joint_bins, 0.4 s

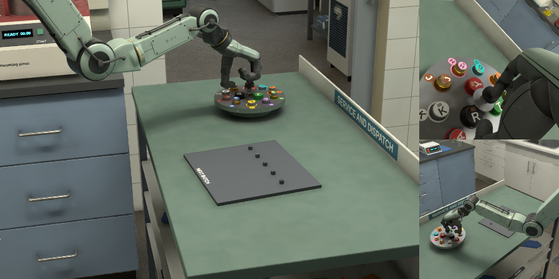R joints -17 23 81 -3 -65 5, 713 203 965, 4 1 -100, 97 22 4, 23, tips 23 27 129, 22 86 130, 8 52 89, -13 48 80. Torso joints 788. Base. Camera 76 -1654 1640, 25 88 -39, 96 -29 -3

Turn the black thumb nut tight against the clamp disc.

128 135 117 128 132 128 51 128 128 128 128 128 128 128 128 128 128 128 128 128 128 128 128
